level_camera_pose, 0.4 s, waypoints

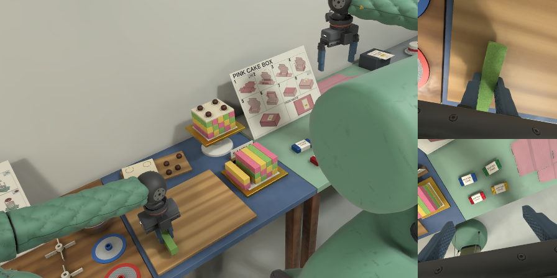R 373 498 1075, -1 100 0, 93 0 36, 110. L -236 814 660, 0 100 0, 86 0 51, 23. Camera 1642, -7 58 81, 99 12 0
R593624519499600500593500536110 L441704415500600500586500551023

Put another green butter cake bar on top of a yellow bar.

R594625519 L452691427500600500586500551023
